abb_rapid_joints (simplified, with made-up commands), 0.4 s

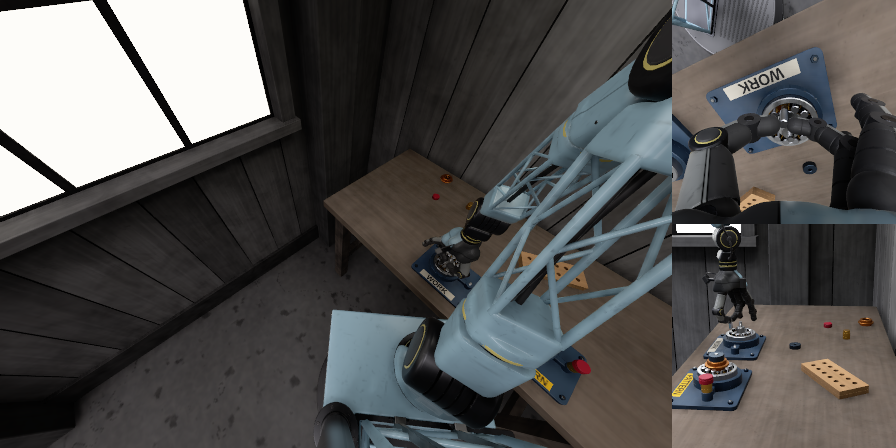R joints 27 18 3 144 -2 18 -43, 406 -159 948, 0 0 -100, 94 35 0, 7, tips 0 -17 157, 30 95 176, 0 14 159, -30 94 176. Torso joints 548. Base. Camera 13 210 1689, 58 5 -81, 9 -100 0
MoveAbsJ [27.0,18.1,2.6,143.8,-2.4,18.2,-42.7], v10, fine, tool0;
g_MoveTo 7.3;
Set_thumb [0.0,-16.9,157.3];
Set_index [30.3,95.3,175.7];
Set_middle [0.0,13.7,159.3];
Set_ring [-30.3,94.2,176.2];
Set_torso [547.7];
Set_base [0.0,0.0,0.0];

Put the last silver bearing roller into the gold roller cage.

MoveAbsJ [26.4,20.0,1.9,143.7,-2.9,16.7,-42.3], v40, fine, tool0;
g_MoveTo 0.0;
Set_thumb [0.0,-10.8,154.3];
Set_index [30.3,94.9,175.9];
Set_middle [0.0,3.7,154.4];
Set_ring [-30.3,94.1,176.2];
